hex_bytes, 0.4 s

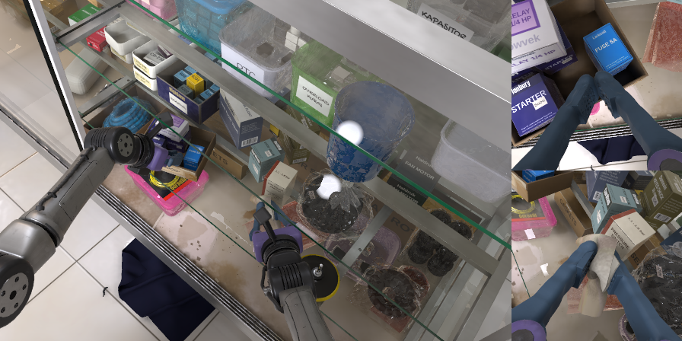R 89 806 463, -14 40 91, 97 -13 21, 2. L -112 852 612, 46 76 45, 81 -16 -57, 0. Camera 906, 7 82 57, 100 -8 0

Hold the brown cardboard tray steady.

87982C857775850636FFF800800800800800800FFF
